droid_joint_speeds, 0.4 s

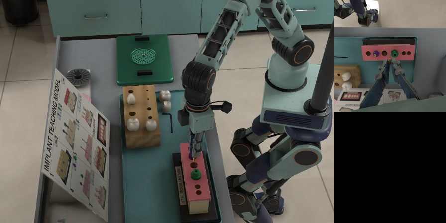R joints -41 30 31 82 -16 72 -139, 282 472 197, 0 0 -100, -54 84 0, 9. Torso joints 332. Camera 155 1427 1318, 15 -69 -71, -98 -21 0

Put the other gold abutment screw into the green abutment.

[-0.05, 0.08, 0.05, -0.03, -0.08, -0.03, -0.06, 1.00, -0.002]
